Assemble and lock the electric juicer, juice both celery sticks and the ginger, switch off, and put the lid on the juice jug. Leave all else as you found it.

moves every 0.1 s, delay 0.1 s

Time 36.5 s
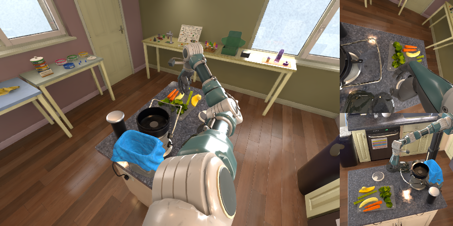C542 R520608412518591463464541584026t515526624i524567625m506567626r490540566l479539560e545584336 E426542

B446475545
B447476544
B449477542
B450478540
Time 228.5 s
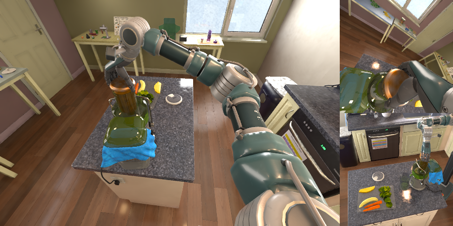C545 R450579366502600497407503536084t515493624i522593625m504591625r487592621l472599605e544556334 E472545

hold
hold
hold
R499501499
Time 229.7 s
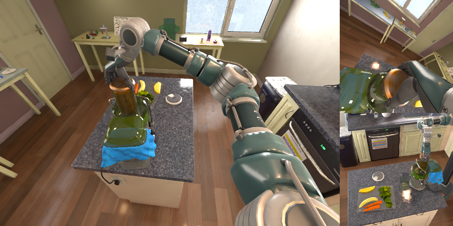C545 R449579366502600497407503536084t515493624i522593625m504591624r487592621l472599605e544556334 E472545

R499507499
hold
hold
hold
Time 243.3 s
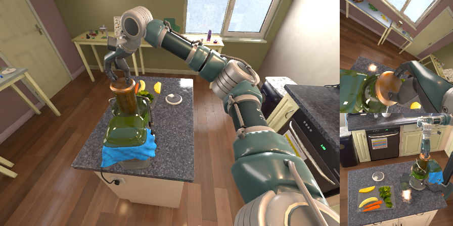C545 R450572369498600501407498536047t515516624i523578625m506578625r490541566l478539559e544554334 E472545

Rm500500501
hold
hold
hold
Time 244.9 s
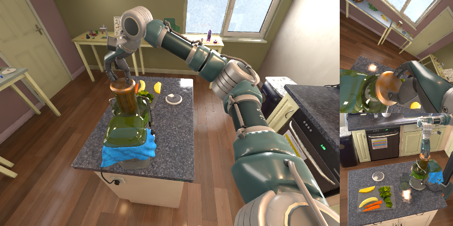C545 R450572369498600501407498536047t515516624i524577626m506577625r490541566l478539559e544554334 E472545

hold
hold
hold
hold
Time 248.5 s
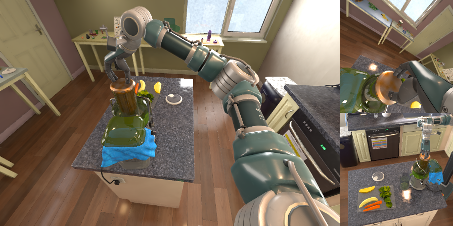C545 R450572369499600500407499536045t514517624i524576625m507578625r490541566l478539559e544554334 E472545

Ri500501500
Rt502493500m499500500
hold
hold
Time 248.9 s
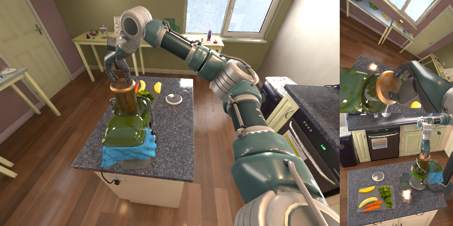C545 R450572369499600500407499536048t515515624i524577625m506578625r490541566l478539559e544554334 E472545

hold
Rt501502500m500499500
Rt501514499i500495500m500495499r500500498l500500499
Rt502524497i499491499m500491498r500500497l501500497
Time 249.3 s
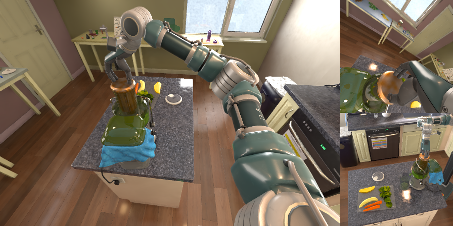C545 R450572369499600500407499536050t514512624i524577625m506577625r490541566l478539559e544554334 E472545

Rt503526495i499490498m500490497r500500497
Rt502513498i500496500m500496499r500500497l501501497
Rt499487503i501504502m500506502r500500502l500500502
Rt498480504i501510502m501510503r500500502l500500503
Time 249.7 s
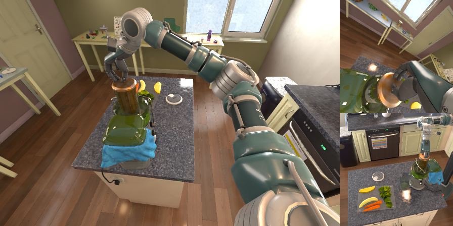C545 R450573369498600500407498536018t517535621i523570624m506568623r490541562l479540556e545554334 E472545

Rt499483503i501511502r500500502l500499502
Rt499484502i501511502r500500502l500500501
Rt499485501i501509501m500502500r500500501
Rt499485501i501508501
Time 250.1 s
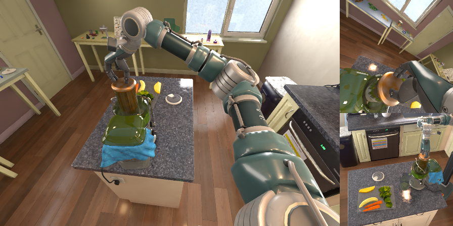C545 R450572369499600500407499536042t515520624i524577626m507577625r490540566l479539559e544554334 E472545

Rt500494500i500503500
hold
Rt500498500
Rt500499500
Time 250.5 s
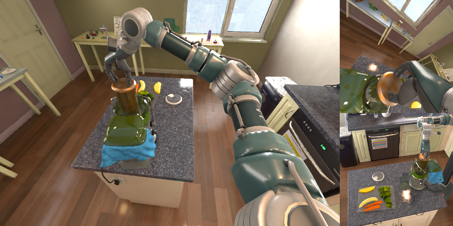C545 R450573369499600500407499536051t514513624i524579625m507578625r490540566l478539559e544554334 E472545

hold
Rt501500501i501502500
Rt501501501
Ri501501500
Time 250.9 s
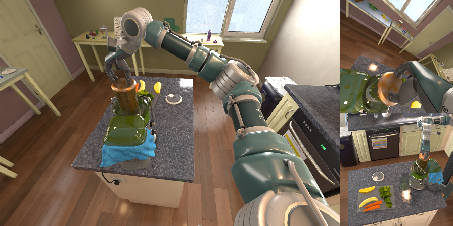C545 R450572369499600500407499536050t515513624i524579625m507578625r490540566l478539559e544554334 E472545

Rt501501500
hold
Rt501502500i500499500
hold
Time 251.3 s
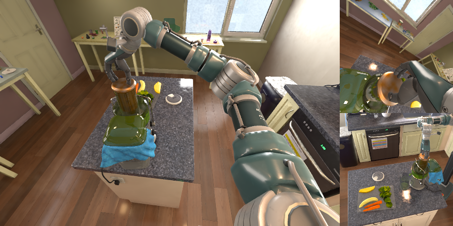C545 R450572369499600500407499536050t515514624i524580625m507578625r490540566l478539559e544554334 E472545

Rt501503501i500498501
hold
Rt502504500
Ri501498500
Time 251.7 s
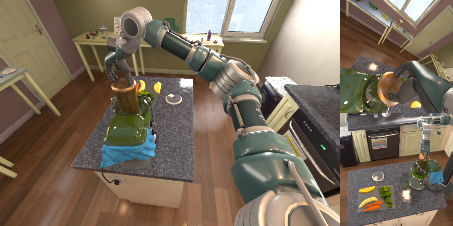C545 R450572369499600500407499536050t514514625i524579626m506578625r490540566l478539559e544554334 E472545

hold
Rt502504500i500497500
Rt502505500
hold
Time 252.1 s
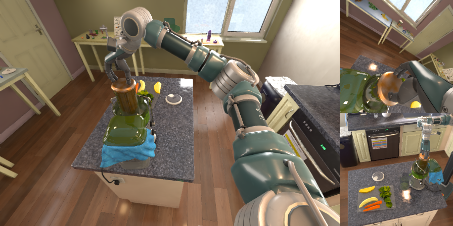C545 R450572369499600500407499537049t515514625i524579626m506578625r490540566l478539559e544554334 E472545

Rt502505499i500496499
Rt502505499
Rt501505499i500495499
Ri500496500
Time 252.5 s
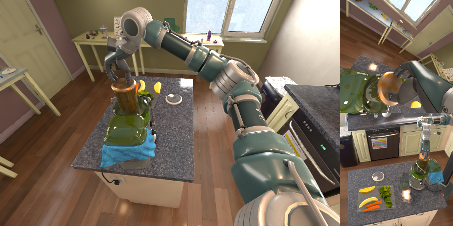C545 R450573369499600500407499536048t516515624i524578625m506578625r490540566l478539559e544554334 E472545

Rt501505500
hold
hold
Rt500503500
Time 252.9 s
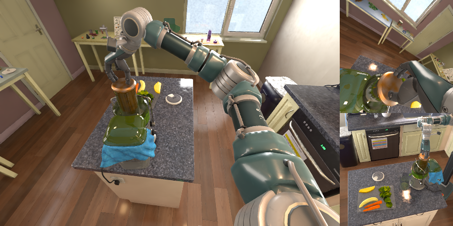C545 R450573369499600500407499537046t516517624i524578625m506578625r490540566l478539559e544554334 E472545

hold
hold
Ri500497501
Rt500503501m500500501
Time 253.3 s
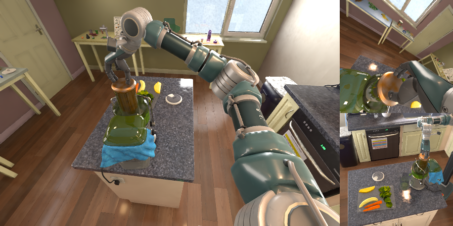C545 R450573369499600500407499537046t516517624i524578625m506578625r490540566l478539559e544554334 E472545

Rt500502501
hold
Rm500500499
Rt499500500i499499500
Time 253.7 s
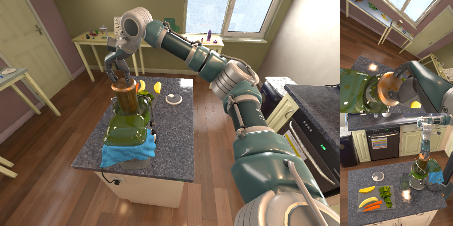C545 R450572369499600500407499537043t515519625i524575626m506578626r490540566l478539559e544554334 E472545

Rt500499500i499501500
Rt500498499i500502499
R500508498t500498500i500503500
R500506498t500497500i501504500
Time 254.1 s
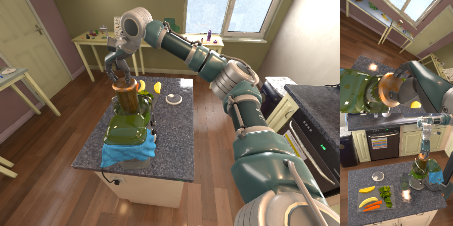C545 R450573369499600500407499536043t515518624i523575625m506578625r490540566l478539559e544554334 E472545

R500505498t501498500
Rt501498500i501503500
R499504498
Rt502499501i500500501m500500501
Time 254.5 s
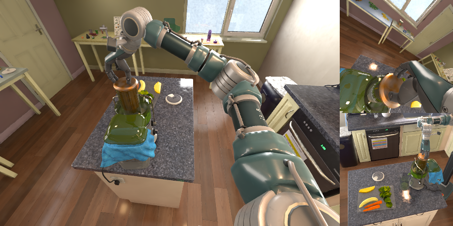C545 R450573369500600500407500536047t514516624i524578625m506578625r490540566l478539559e544554334 E472545

Ri500499500
hold
Rt501501500m500501501
hold
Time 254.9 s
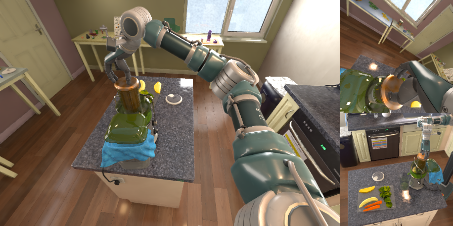C545 R450573369500600500407500536048t516515625i524578625m506577625r490540566l478539559e544553334 E472545

R500503498
R500498498t499501500
R500491498m500502501
R500481498
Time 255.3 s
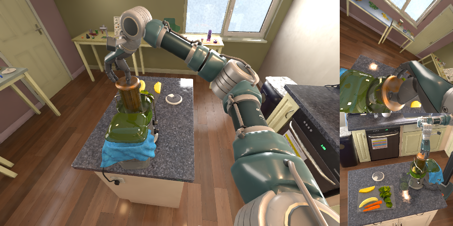C545 R450571368500600500407500536047t516516624i524578625m506578626r490540566l478539559e544553333 E472545

R500475497m500500499
R499478497
R499486498
R499493498
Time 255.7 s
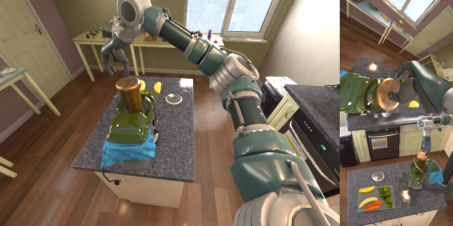C545 R450563368500600500407500536047t515516624i524578625m506578625r490540566l478539559e542549334 E472545

hold
hold
hold
hold
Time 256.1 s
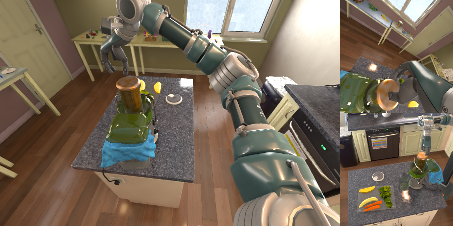C545 R450563368500600500407500536047t515516624i524578625m506578625r490540566l478539559e542549333 E472545

hold
hold
hold
hold
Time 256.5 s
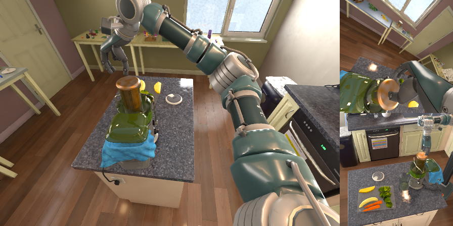C545 R450563368500600500407500536047t515516624i524578625m506578625r490540566l478539559e542549333 E472545

hold
hold
hold
hold
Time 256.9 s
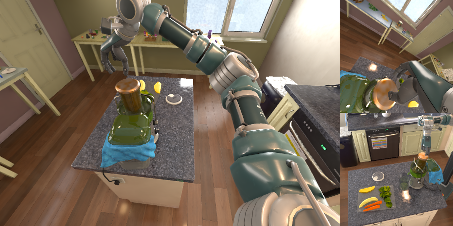C545 R450563368500600500407500536047t515516624i524578625m506578625r490540566l478539559e542549333 E472545

hold
hold
hold
hold
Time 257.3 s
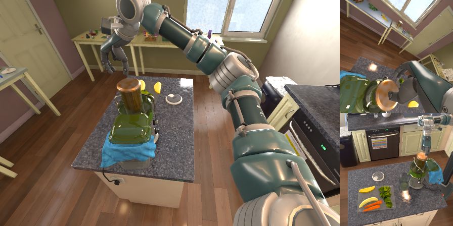C545 R450563368500600500407500536047t515516624i524578625m506578625r490540566l478539559e542549333 E472545

hold
hold
hold
hold
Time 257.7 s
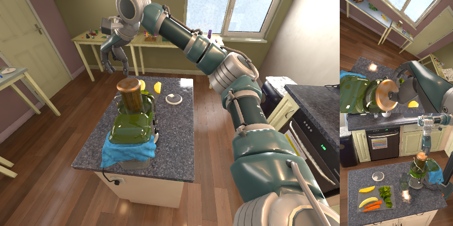C545 R450563368500600500407500536047t515516624i524578625m506578625r490540566l478539559e542549333 E472545

hold
hold
hold
hold
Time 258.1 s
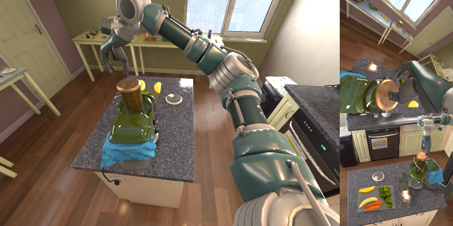C545 R450563368500600500407500536047t515516624i524578625m506578625r490540566l478539559e542549333 E472545

hold
hold
hold
hold
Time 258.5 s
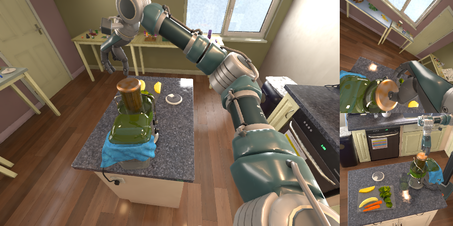C545 R450563368500600500407500536047t515516624i524578625m506578625r490540566l478539559e542549333 E472545

hold
hold
hold
hold
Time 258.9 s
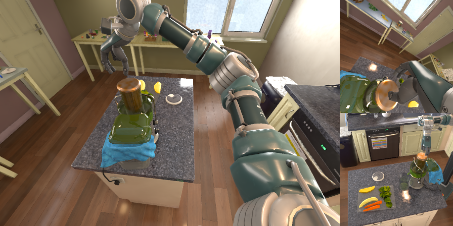C545 R450563368500600500407500536047t515516624i524578625m506578625r490540566l478539559e542549333 E472545

hold
hold
hold
hold
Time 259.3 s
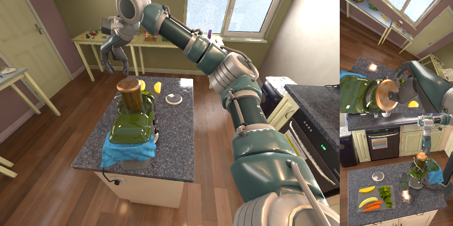C545 R450563368500600500407500536047t515516624i524578625m506578625r490540566l478539559e542549333 E472545

hold
hold
hold
hold
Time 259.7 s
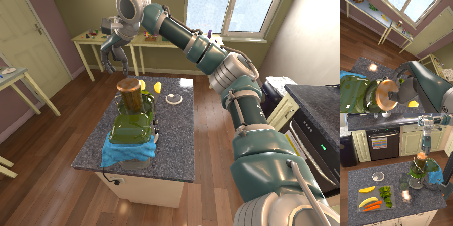C545 R450563368500600500407500536047t515516624i524578625m506578625r490540566l478539559e542549333 E472545

hold
hold
hold
hold
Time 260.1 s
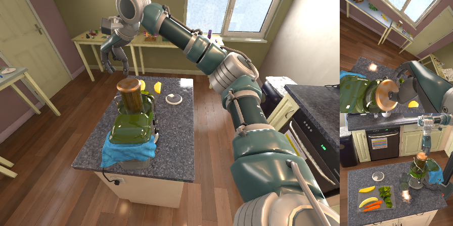C545 R450563368500600500407500536047t515516624i524578625m506578625r490540566l478539559e542549333 E472545

hold
hold
hold
hold
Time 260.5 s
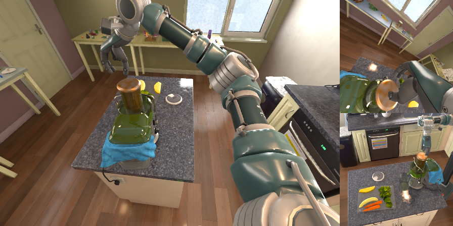C545 R450563368500600500407500536047t515516624i524578625m506578625r490540566l478539559e542549333 E472545

hold
hold
hold
hold
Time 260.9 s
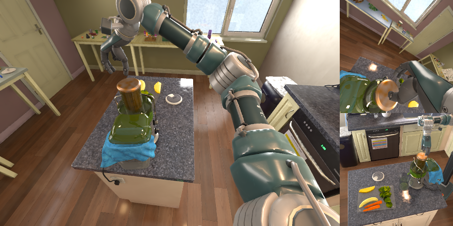C545 R450563368500600500407500536047t515516624i524578625m506578625r490540566l478539559e542549333 E472545

hold
hold
hold
hold
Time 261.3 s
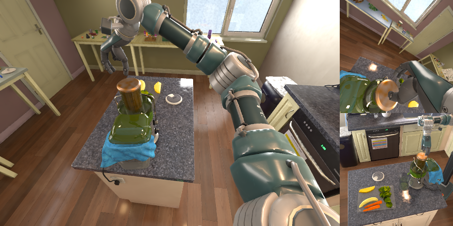C545 R450563368500600500407500536047t515516624i524578625m506578625r490540566l478539559e542549333 E472545

hold
hold
hold
hold
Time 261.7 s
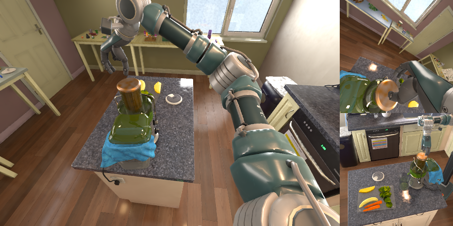C545 R450563368500600500407500536047t515516624i524578625m506578625r490540566l478539559e542549333 E472545

hold
hold
hold
hold
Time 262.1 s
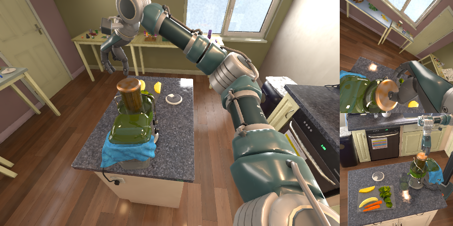C545 R450563368500600500407500536047t515516624i524578625m506578625r490540566l478539559e542549333 E472545

hold
hold
hold
hold
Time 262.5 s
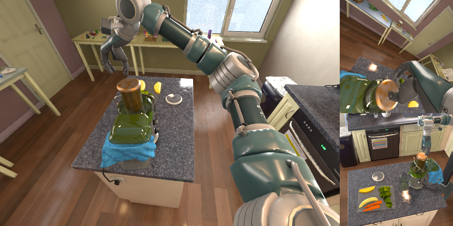C545 R450563368500600500407500536047t515516624i524578625m506578625r490540566l478539559e542549333 E472545

hold
hold
hold
hold
